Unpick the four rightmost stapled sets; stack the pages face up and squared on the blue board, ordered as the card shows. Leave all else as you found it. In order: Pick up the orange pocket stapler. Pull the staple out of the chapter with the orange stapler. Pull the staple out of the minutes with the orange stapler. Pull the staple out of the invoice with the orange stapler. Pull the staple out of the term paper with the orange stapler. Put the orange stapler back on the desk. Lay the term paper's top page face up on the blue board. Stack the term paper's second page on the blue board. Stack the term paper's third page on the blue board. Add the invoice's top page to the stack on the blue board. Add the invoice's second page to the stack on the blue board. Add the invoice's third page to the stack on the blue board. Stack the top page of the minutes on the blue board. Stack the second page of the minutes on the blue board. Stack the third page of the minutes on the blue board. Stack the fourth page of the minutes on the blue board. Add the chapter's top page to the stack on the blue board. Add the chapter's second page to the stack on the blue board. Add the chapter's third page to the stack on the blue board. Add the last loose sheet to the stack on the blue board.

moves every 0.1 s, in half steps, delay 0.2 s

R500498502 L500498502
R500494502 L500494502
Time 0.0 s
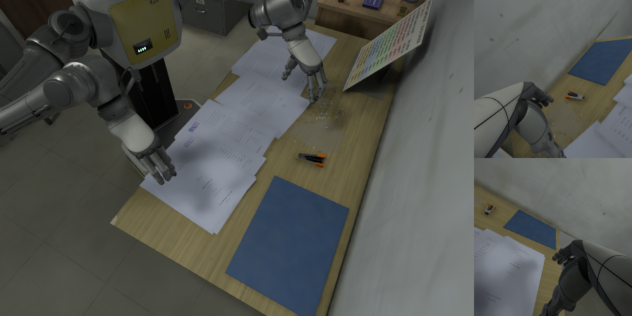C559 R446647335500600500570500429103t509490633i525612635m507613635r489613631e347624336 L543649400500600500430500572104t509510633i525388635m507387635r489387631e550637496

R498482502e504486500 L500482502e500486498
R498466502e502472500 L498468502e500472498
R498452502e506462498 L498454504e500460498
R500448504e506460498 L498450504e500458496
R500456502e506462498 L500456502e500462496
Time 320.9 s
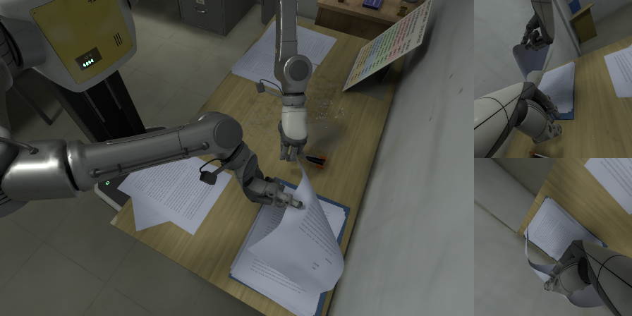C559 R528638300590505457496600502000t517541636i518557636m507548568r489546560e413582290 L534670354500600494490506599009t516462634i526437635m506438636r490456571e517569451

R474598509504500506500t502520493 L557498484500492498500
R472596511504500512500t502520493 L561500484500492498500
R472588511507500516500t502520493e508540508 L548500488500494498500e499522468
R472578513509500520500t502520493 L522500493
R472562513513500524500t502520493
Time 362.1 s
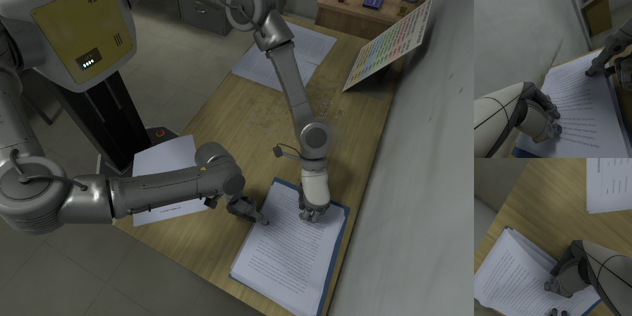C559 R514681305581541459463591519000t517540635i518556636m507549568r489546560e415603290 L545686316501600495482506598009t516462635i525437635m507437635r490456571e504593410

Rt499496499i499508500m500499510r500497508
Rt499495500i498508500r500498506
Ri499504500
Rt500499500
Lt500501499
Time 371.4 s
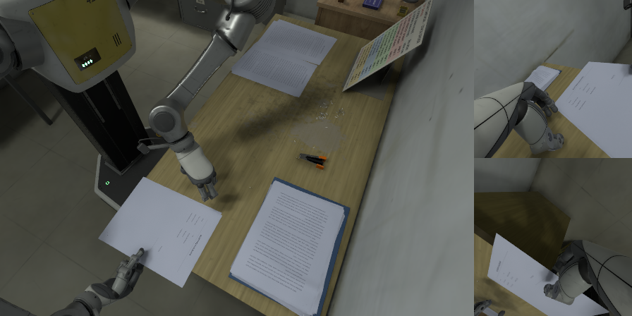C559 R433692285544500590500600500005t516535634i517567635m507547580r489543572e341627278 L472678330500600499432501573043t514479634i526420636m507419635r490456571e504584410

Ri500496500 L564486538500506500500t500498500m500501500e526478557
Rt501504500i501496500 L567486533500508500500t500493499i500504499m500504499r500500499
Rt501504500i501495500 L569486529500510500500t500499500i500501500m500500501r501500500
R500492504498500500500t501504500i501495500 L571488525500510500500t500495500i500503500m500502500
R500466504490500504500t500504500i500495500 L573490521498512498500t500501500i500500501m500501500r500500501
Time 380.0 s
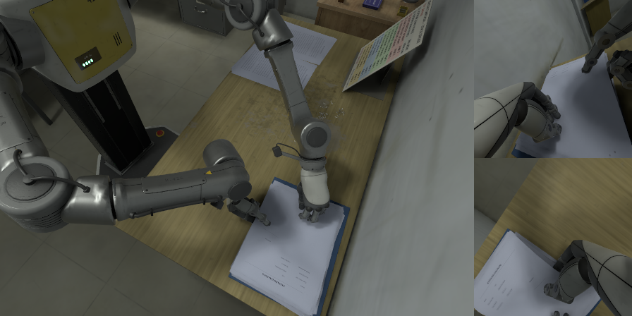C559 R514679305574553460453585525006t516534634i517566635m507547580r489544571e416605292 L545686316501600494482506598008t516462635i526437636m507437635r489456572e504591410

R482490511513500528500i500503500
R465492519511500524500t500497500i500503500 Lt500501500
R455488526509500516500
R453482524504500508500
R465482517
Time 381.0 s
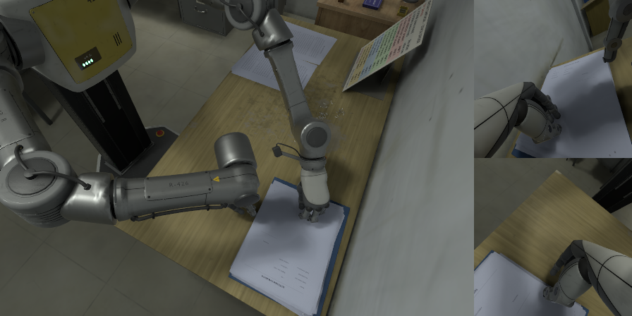C559 R503675310554579471430562537014t515529634i516572635m507547580r489544571e418603293 L545686316501600494482506598009t516462634i526437636m507437635r489456572e504592410

hold
R500498502 Lt500501500
R500498504
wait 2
Lt500501501
R496494502t500499500i500501500 L498494504
R486480503 L498468504
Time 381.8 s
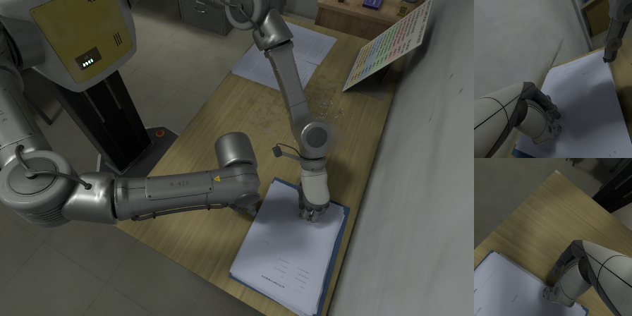C559 R503675311554579471430562537014t515529634i516572635m507547580r489544571e418603293 L545686316501600494482506598009t516462634i526437636m507437635r489456572e504591410

R476464503i500502500 L496442510t500503500i500498500m500498500
R470454505t500498500i500502500 L490436542t499505500i500495500m500495500
R468454507 L479448577t500500499i500499500m500499500
R466460509500498500500t499496500i499505500 L478456595t500502500i500497500m500497500
R462464507500496500500t500499500i500502500 L476458599i500499500m500499500
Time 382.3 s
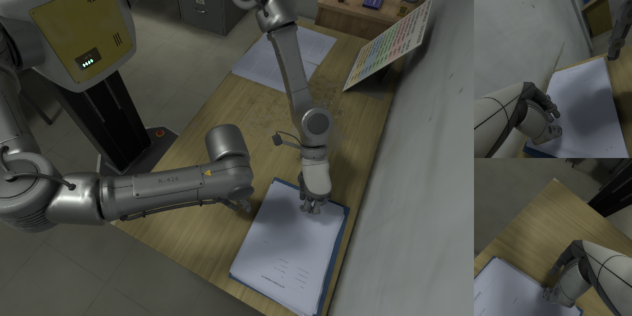C559 R498668311555579471431562537017t515527634i517574635m507547580r489544571e415599290 L543676321502600494481506598016t516466635i526434636m507434635r489456572e506582414

R458472506500494500500t500496500i500504500 L474458597t499505500i500495500m500495500
R452476504500494500500t500499500i500501500 L472460595t500501500i500499500m500499500
R450480504500492500500t499496500i499504500 L468462593t500503500i500496500m500497500
R450482504500490500500t500499500i500501500 L464462593t500501500i500499500m500499500
R448484506500490500500t499496500i500504500 L456466592t499504500i500496500m500495500
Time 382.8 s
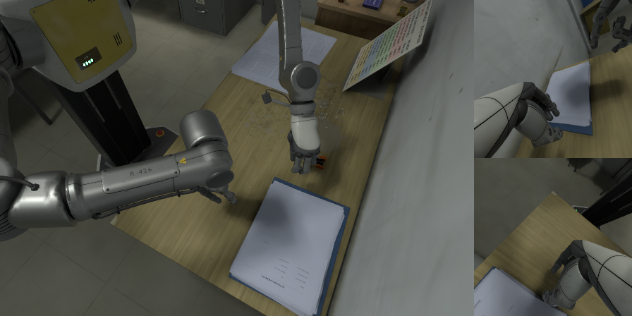C559 R488660313556578473429563533023t514524634i516578635m507547580r489544571e406594285 L537665345502600493481507598021t515468634i526431636m507431635r489456572e515567442

R448484506500492500500t500499500i500501500 L451468590t500501500i500499500m500499500
R450484504500492498500t500496500i500504500 L447472588t499504500i500496500m500497500
R450486504500490498500t500499500i500501500 L445472588t500501500i500499500m500499500
R448486504500490500500t499496500i500504500 L443472586t499504500i500496500m500496500
R452486504498492500500t499493500i500506500 L447472582t499506500i500494500m500493500
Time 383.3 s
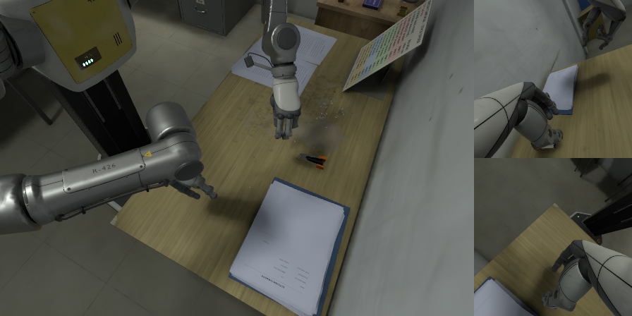C559 R475656314560577478428564527029t513520634i516583635m507547580r489544571e395591279 L525656369502600493481507598029t515472634i526426636m507427635r489456572e515558467

R470490503t499490499i500509500 L466484553t499509500i500491500m500491500
R488496502500498500500t498490499i500510500 Lt498510500i500490500m500490500
Rt498490500i500511500 Lt498511500i500489500m500490500
Rt498489500i500511500 Lt498511500i500489500m500489500
Rt498489500i500510500 Lt498511499i500489500m500489500
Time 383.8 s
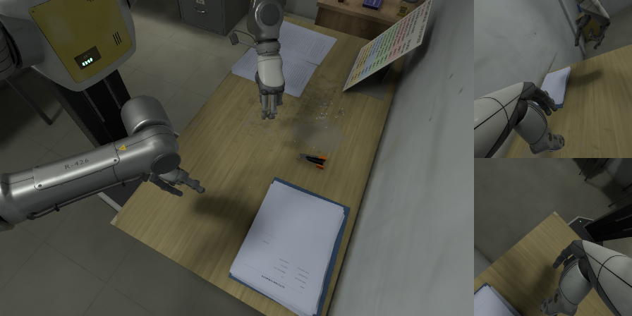C559 R467654315562576480427565522046t512508634i516594635m507547580r489544571e388588277 L517652382502600493481507598052t513483635i526415636m507415635r489456572e511554483

Rt498490500i500510500 Lt498511499i500490500m500489500
R496496502t498491499i500508499 L496496504t498511500i500490500m500490500
Ri500505499 Lt498510500i500490500m500490500
R498498502 L498498502t498510499i500490499m500490499
Lt499507499i500495500m500492500
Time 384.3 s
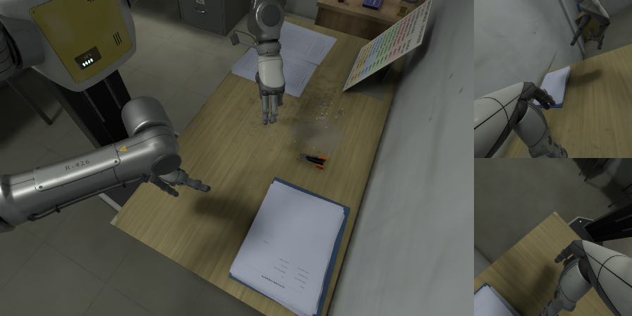C559 R467654315561576480427564523072t509491633i516611634m507547580r489544571e388588277 L517652382501600494482506598088t510502634i526397636m507397636r489456572e511553482

Li500496499
hold
hold
hold
hold
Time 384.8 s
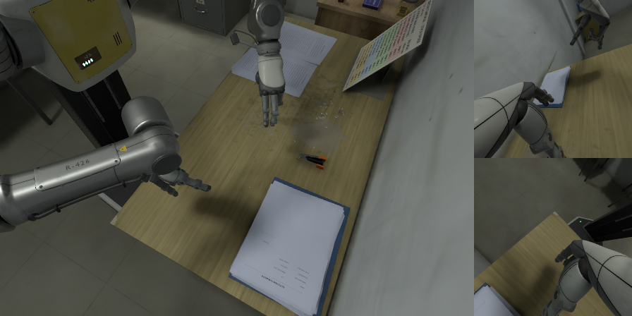C559 R467654315561577480427564523074t509490633i516612634m507547580r489544571e388588277 L517652382501600494482506598104t509510633i526388635m507387636r489456572e511553482

hold
hold
hold
hold
hold
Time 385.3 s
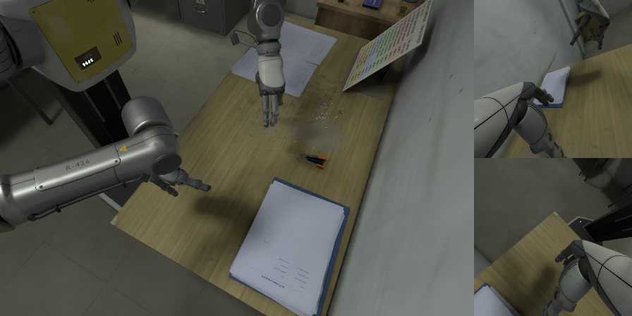C559 R467654315561577480427564523074t509490633i516612634m507547580r489544571e388588277 L517652382501600494482506598104t509510633i526387635m507387636r489456572e511553482

hold
hold
hold
hold
hold
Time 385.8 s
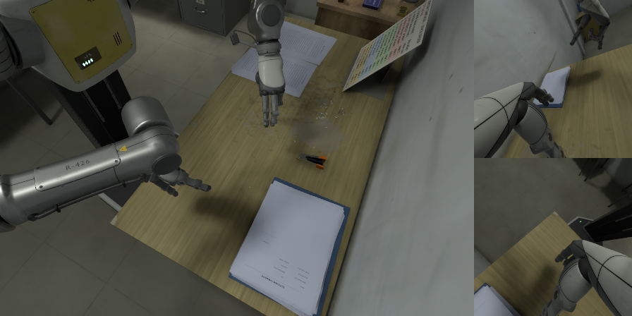C559 R467654315561577480427564523074t509490633i516612634m507547580r489544571e388588277 L517652382501600494482506598104t509510633i526387635m507387636r489456572e511553482

done
